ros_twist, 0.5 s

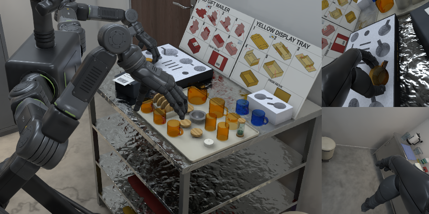R 427 -356 416, 0 0 -100, 100 0 0, 96, tips 15 -12 123, 21 106 124, 4 106 125, -13 107 122, -28 104 102. L 243 630 59, -2 -1 -100, -95 31 1, 52, tips 15 -13 124, 24 -80 125, 7 -80 125, -10 -43 56, -22 -42 51. Base. Camera 550 -1325 1036, -10 84 -53, 99 12 0

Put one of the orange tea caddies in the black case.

right_twist: {linear: {x: -0.001, y: 0.001, z: 0.000}, angular: {x: 0.00, y: 0.00, z: 0.00}}
right_gripper: {position: 0.096}
right_thumb: {thumb_x: 0.000, thumb_y: 0.000, thumb_z: 0.000}
right_index: {index_x: 0.000, index_y: 0.000, index_z: 0.000}
right_middle: {middle_x: 0.000, middle_y: 0.000, middle_z: 0.000}
right_ring: {ring_x: 0.000, ring_y: 0.000, ring_z: 0.000}
right_little: {little_x: 0.000, little_y: 0.000, little_z: 0.000}
left_twist: {linear: {x: 0.052, y: -0.073, z: 0.090}, angular: {x: 0.00, y: 0.00, z: 0.00}}
left_gripper: {position: 0.060}
left_thumb: {thumb_x: 0.000, thumb_y: 0.005, thumb_z: 0.000}
left_index: {index_x: 0.000, index_y: -0.006, index_z: 0.000}
left_middle: {middle_x: 0.000, middle_y: -0.006, middle_z: 0.000}
left_ring: {ring_x: 0.001, ring_y: 0.005, ring_z: 0.013}
left_little: {little_x: 0.002, little_y: 0.007, little_z: 0.014}
cmd_vel: {linear: {x: 0.000, y: 0.000}, angular: {z: 0.000}}
